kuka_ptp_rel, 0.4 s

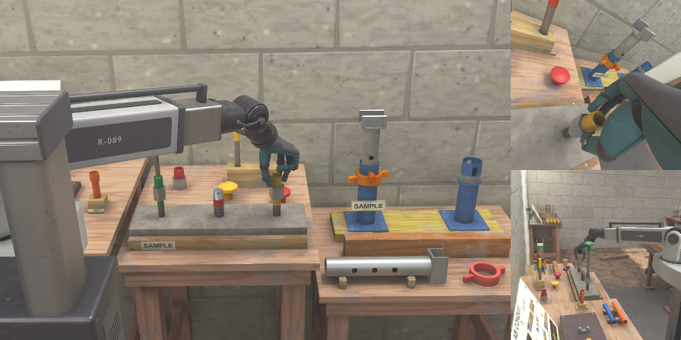R joints 50 82 78 6 -47 -11, 494 -483 915, -2 1 -100, 74 -67 -2, 31, tips 15 24 122, 24 70 123, 6 70 123, -9 32 79, -18 32 71. Torso joints 695. Base. Camera -829 -454 1566, 90 1 -43, 1 -100 -2

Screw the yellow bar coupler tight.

PTP_REL {A1 5.03, A2 0.57, A3 42.7, A4 21.89, A5 -15.93, A6 -45.24}
GRIP(20.9)
SET_thumb({thumb_x 0.2, thumb_y 5.0, thumb_z 0.0})
SET_index({index_x 0.0, index_y -6.0, index_z 0.0})
SET_middle({middle_x 0.0, middle_y -0.6, middle_z 0.1})
